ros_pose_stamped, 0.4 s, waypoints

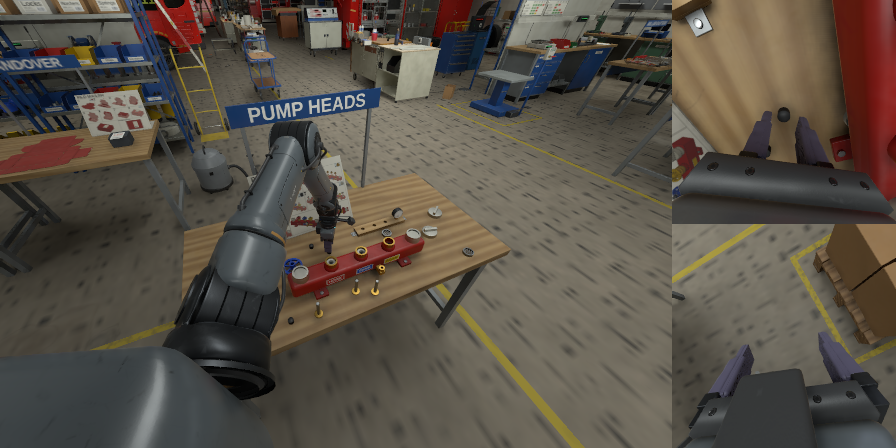R 349 -220 853, 48 0 -88, 0 -100 0, 94. L 185 748 865, 0 0 -100, -19 -98 0, 35. Base. Head 86 43. Camera 166 83 1610, 5 73 -68, 100 -7 0
right_pose: {position: {x: 0.3489, y: -0.2195, z: 0.8528}, orientation: {x: -0.969, y: 0.000, z: -0.245, w: 0.002}}
right_gripper: {position: 0.0940}
left_pose: {position: {x: 0.1846, y: 0.7477, z: 0.8648}, orientation: {x: -0.996, y: 0.094, z: -0.001, w: 0.002}}
left_gripper: {position: 0.0349}
base: {forward: 0.0000, left: 0.0000, turn_left: 0.000}
head: {pan: 1.499, tilt: 0.753}

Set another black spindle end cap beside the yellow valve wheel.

right_pose: {position: {x: 0.3487, y: -0.2195, z: 0.8528}, orientation: {x: -0.969, y: 0.000, z: -0.245, w: 0.002}}
left_pose: {position: {x: 0.1851, y: 0.7478, z: 0.8369}, orientation: {x: -0.996, y: 0.094, z: -0.001, w: 0.002}}
